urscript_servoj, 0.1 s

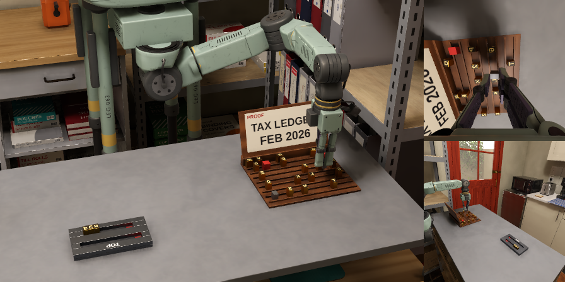R joints -84 109 83 93 70 95 -94, 655 296 78, 0 0 -100, 99 -13 0, 16. Torso joints 599. Base. Camera 1943 -467 998, -81 29 -51, 34 94 0
servoj([-1.4607, 1.9044, 1.4564, 1.6196, 1.2273, 1.6627, -1.6360])
rq_move(221)
set_torso([0.599])
set_base([0.000, 0.000, 0.0000])

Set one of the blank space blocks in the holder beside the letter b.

servoj([-1.4294, 1.9195, 1.4112, 1.6852, 1.2005, 1.6810, -1.5573])
rq_move(233)
